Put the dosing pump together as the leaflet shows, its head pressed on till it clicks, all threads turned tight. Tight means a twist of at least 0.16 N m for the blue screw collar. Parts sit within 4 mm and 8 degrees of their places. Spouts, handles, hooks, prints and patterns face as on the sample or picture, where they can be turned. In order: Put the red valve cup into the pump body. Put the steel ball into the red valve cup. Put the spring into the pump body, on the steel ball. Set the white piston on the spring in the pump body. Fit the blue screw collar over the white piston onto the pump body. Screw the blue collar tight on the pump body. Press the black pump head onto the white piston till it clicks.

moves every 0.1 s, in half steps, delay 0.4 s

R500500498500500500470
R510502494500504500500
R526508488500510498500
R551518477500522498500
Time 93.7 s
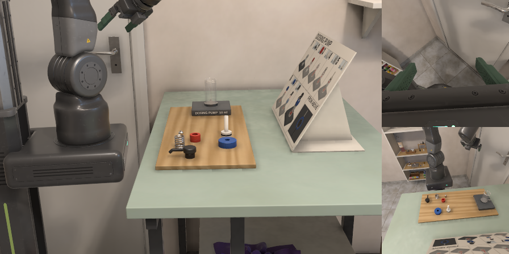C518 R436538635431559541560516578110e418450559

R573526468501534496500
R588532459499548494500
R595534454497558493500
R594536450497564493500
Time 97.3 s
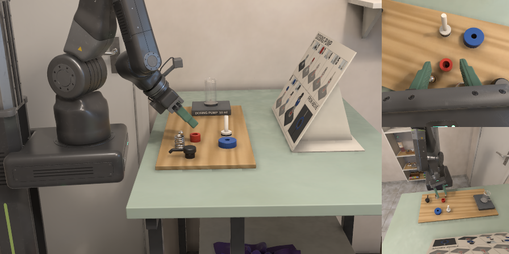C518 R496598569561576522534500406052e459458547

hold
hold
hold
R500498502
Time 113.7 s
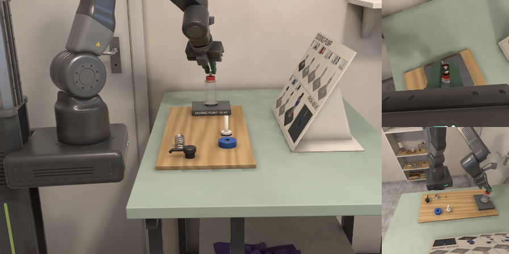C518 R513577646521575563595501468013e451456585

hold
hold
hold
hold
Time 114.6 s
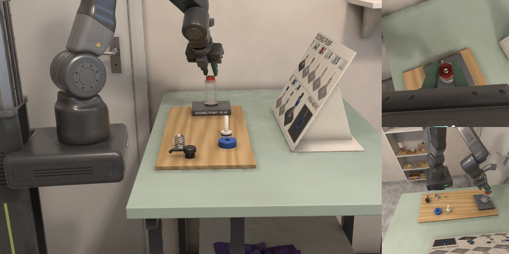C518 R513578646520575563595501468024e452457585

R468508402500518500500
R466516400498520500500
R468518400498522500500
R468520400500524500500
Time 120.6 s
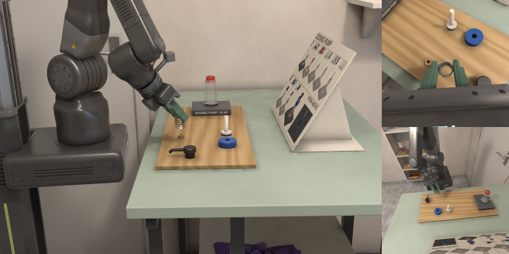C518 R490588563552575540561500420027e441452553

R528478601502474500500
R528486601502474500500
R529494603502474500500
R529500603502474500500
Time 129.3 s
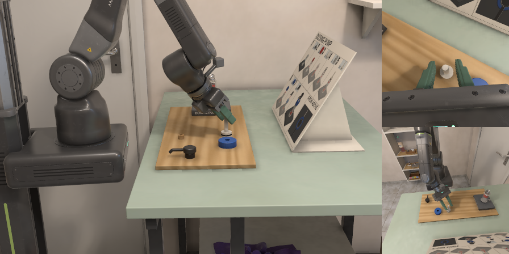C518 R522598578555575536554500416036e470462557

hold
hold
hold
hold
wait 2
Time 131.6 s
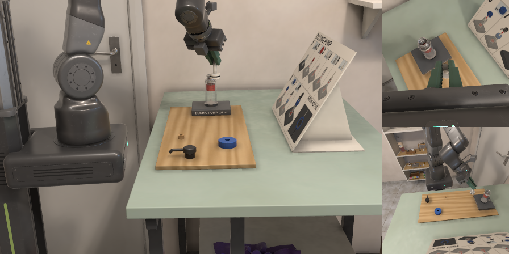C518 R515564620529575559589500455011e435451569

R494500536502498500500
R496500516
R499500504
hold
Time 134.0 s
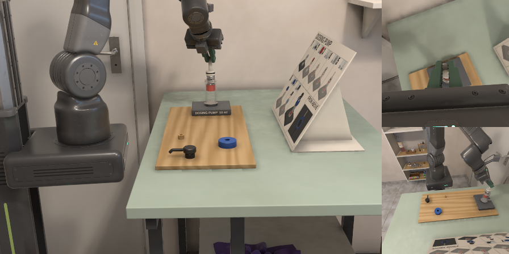C518 R513567645521575563595500469011e444453580

R500538500
R500540500
R500538500
R500528500
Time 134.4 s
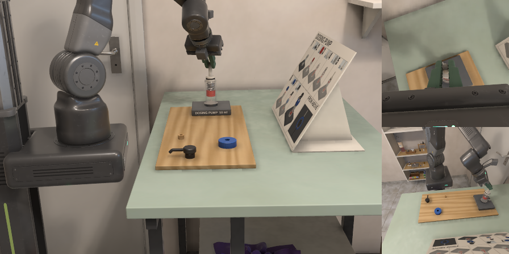C518 R513573645521575563595500469011e448455583

hold
hold
R500512500
R500504500498500501516
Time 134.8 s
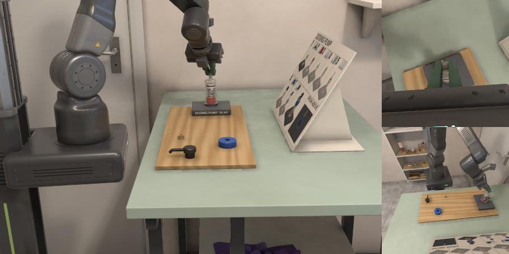C518 R513578645521574563595500469011e453457585

hold
R498502500
hold
hold
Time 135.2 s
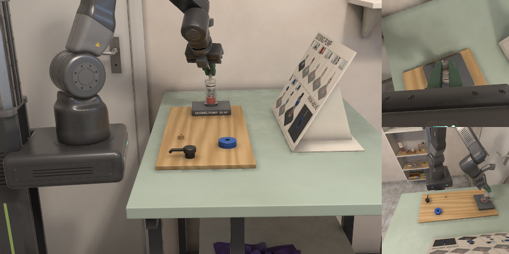C518 R513578645521574564595500469011e453457585

hold
hold
hold
R497482493
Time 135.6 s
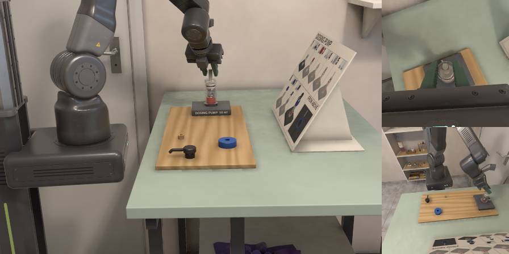C518 R513578645520575563595501469027e452457585

R496466483498498500500
R496464454494490501500
R499476424489482504540
R506498403483472504540
R509518393477462503540
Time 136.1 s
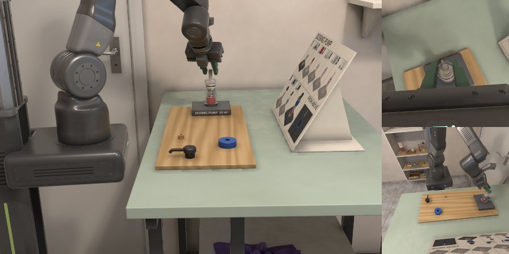C518 R512576645520575563595500469027e451456584

R512530388473454502540
R512532386469450501540
R511532383466446498500
R509530383464442494500
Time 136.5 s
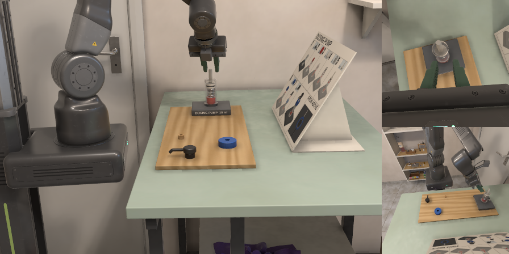C518 R513573628509581558599500484027e448454578

R509532383465442490500
R511532383466442486500
R511536383469444484500
R510540387473448483500
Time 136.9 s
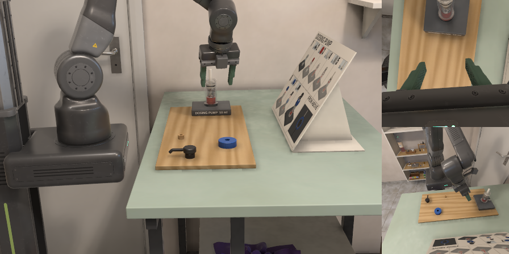C518 R515579604492592538598500522073e456456576

R509546393479456483500
R509552401483464484500
R506558421487474487500
R505558446492484492500
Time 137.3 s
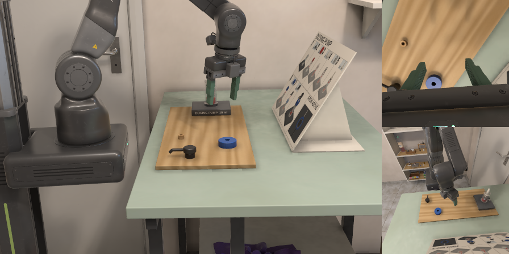C518 R518586579491599512581500559073e462458574

R503550470
R499536487
R499518498
R498504500
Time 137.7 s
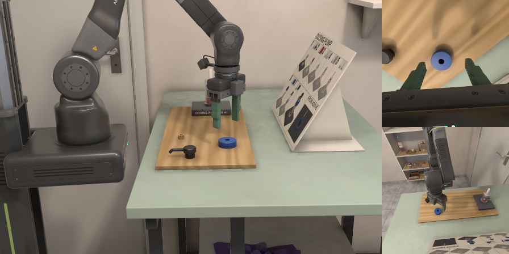C518 R520598561499600501565500576073e469461570

R498500500
hold
hold
hold
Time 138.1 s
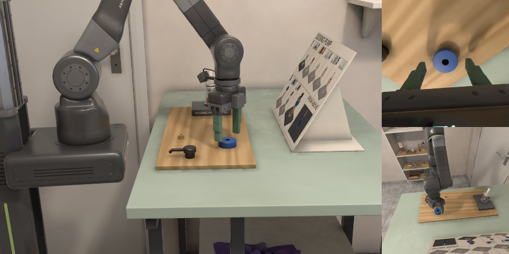C518 R520604558500600500564500577073e476465570

hold
R498498501
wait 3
R498512500
R498526500
R498528500500498500500
R498520501
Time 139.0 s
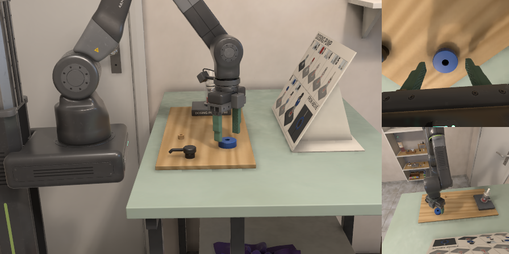C518 R520604558500600500564500577073e476465570

R498510501
hold
R498500500
R498500500500500500472
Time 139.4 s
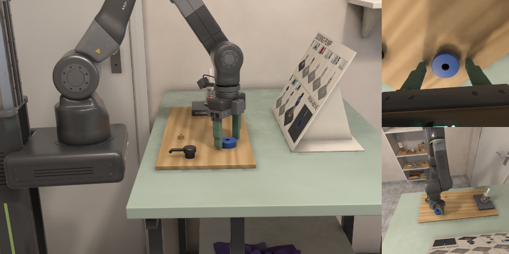C518 R520609558500600500563500577073e480467570

hold
R498498500
hold
hold
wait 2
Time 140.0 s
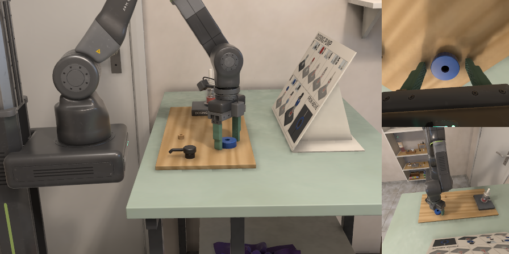C518 R520610558500600500563500577073e481468571

hold
R498484500
R498464501
R499438506500492500500
R497420514500482500500
R496408526500468500500
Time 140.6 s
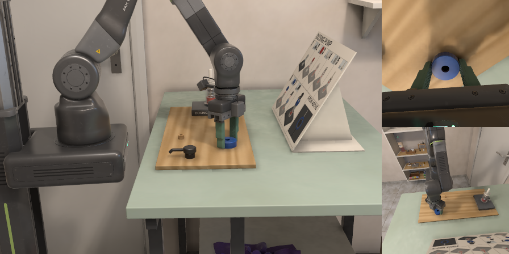C518 R520610558500600500563500577049e481468570

R495404538500454500500
R493410554500442500500
R492422568502434500500
R492438578502432500500
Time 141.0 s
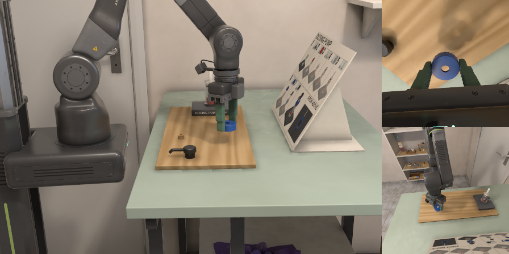C518 R519596560500600500556500583049e470462570

R491454582500432500500
R490468586500432500500
R492478588502432500500
R491486590502432500500
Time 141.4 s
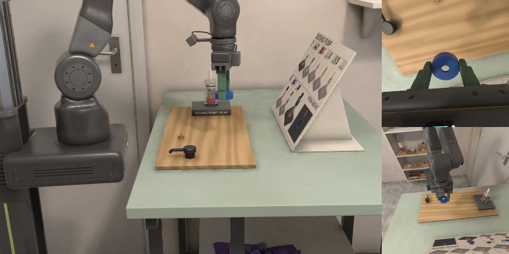C518 R518578573500600500515500599049e453455571

R491492590500432500500
R491498592500432500500
R490500594502432500500
R489500598502432500500
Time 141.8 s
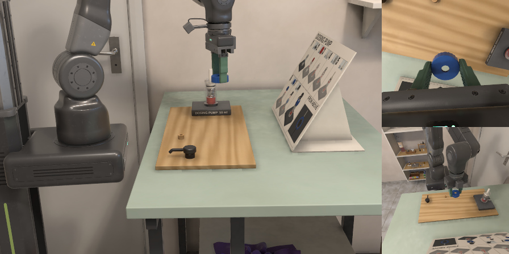C518 R517571591500600500466500594049e447454575

R488500602502434500500
R488500604500440500500
R488500602500448500500
R491500590502462500500
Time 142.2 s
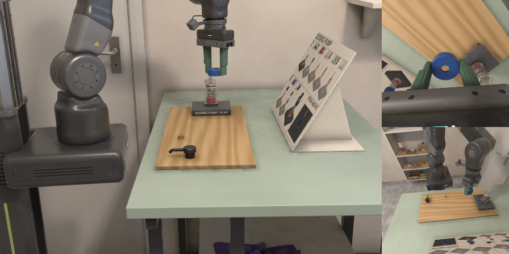C518 R515571612500600500424500565049e448455582

R493500574502476500500
R494500552
R494500534
R496498516
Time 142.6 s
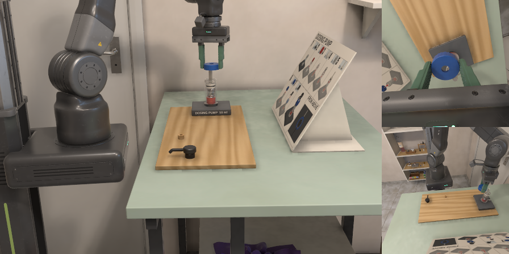C518 R512571634500600499404500528049e450457592

hold
hold
hold
hold
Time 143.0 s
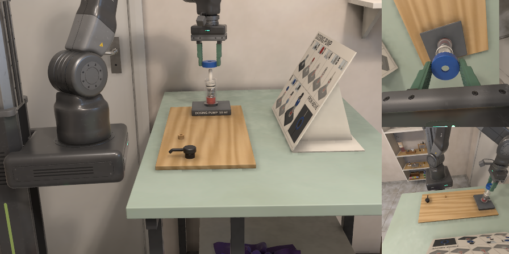C518 R511571644500600500402500521049e451460598

hold
R501498494
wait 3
R499500498
R499502496
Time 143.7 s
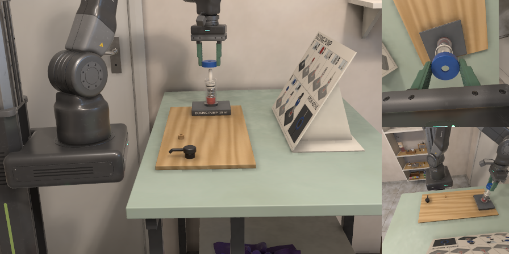C518 R512571644500600500402500522049e451460598

R499506494
R499510494
R499514496
R499518496
R497518497
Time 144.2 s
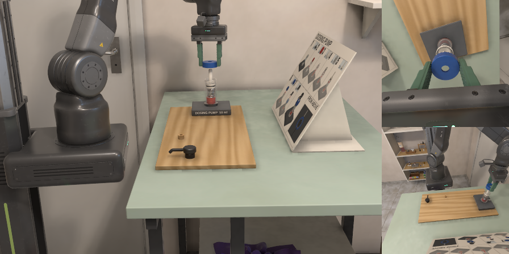C518 R512572644500600500402500522049e451460598

R499518498
R499518498
R499522498
R499522498
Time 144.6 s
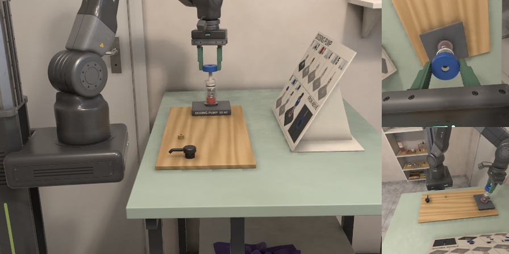C518 R512575643500600500402500522049e452461599

R499520498
R499516498
R499512498
hold
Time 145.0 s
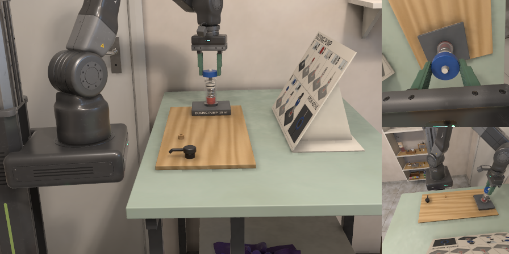C518 R512580643500600500402500522049e454462601

hold
R498504500500542500500
R498504500500584500500
R498504500500602500500
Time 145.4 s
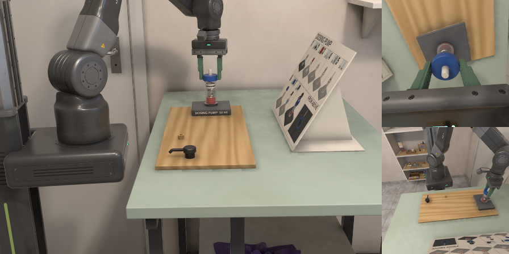C518 R512583643500600500402500522049e455463603

R498504500500604500500
R498504500500606500500
R498504500500606500500
R498506500500604500500
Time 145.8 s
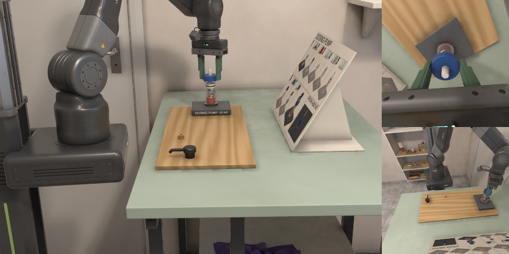C518 R512583643500600500418500557049e455463603

R498506500500604500500
R498506500500606500500
R498506500500606500500
R498506500500604500500
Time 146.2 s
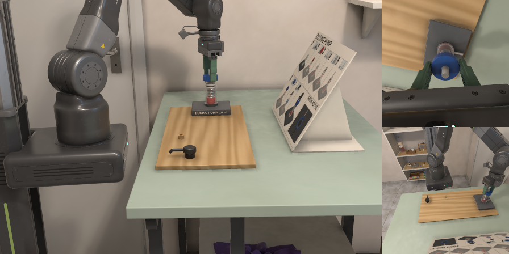C518 R512583643500600500479500598049e455463603

R499506498500604500500
R499506498500606500500
R499506498500606500500
R499506498500606500500
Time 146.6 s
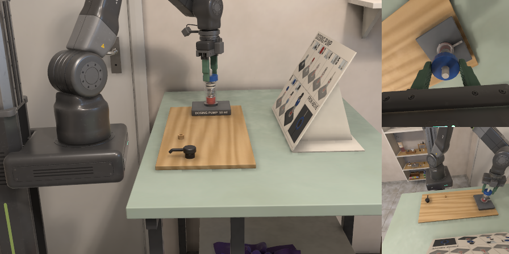C518 R512583643500600500553500585049e455463603

R499506498500606500500
R499506498500604500500
R499506498500598500511
R499506498500564500500
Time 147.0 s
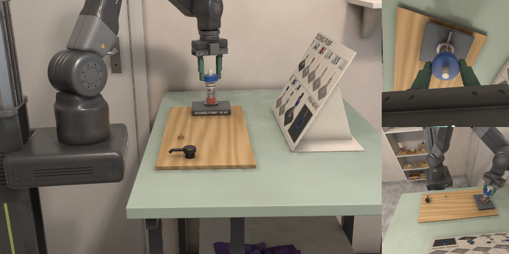C518 R512583643500600500597500525049e455463603

hold
R498502500
hold
hold
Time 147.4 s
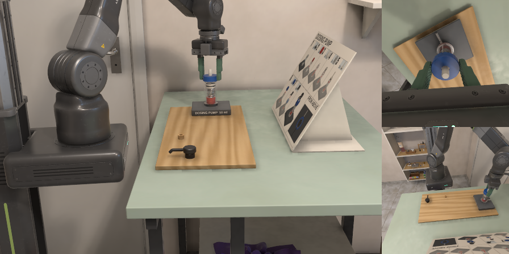C518 R512583643500600500590500456050e455463603

hold
R499498498500458500500
R499498498500414500500
R499498498500394500500
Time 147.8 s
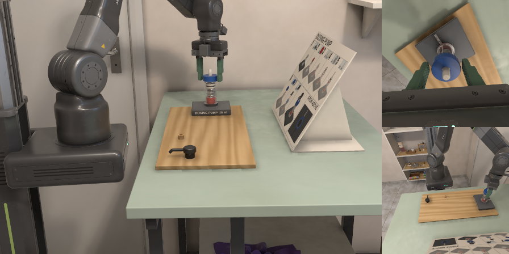C518 R512584644500600500588500452060e456463603

R499498498500394500500
R499500498500394500500
R499500498502394500500
R499498496500394500500
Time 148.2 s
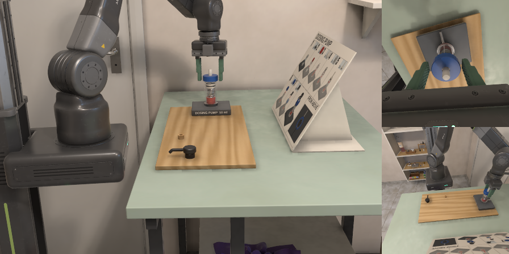C518 R512584644500600500600500490060e456463603

R499498496500394500500
R499498498500394500500
R499500498500394500500
R499498498500394500500
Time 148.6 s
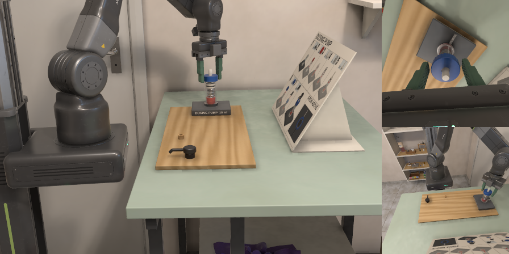C518 R512584644500600500578500563060e456463603

R499498498500392500500
R499498498500392500500
R499500498500394500500
R499500498500394500500
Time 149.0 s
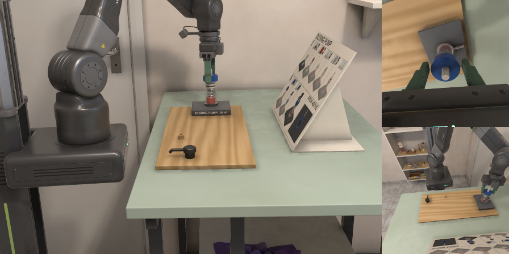C518 R512584643500600500511500599060e455463603

R500498498500394500500
R500498498500394500500
R499498498500394500500
R499498498500394500500
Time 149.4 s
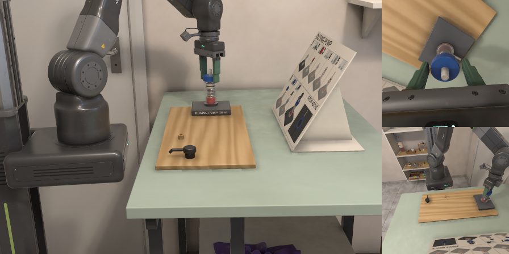C518 R512584643500600500437500578060e455463603

R499498498500394500500
R499500498500394500500
R499500498500394500500
R499498498500394500500
